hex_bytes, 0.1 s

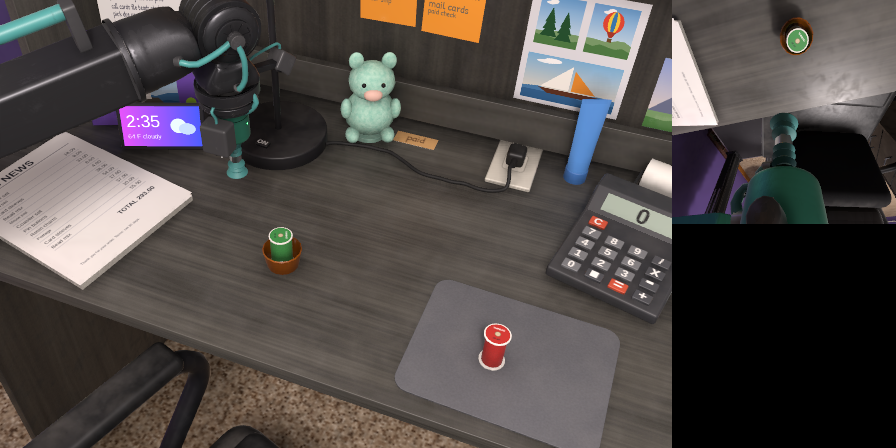R -115 553 669, 0 100 0, 93 0 -38, 40. Camera 738, 0 69 72, 100 0 0

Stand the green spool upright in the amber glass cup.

done
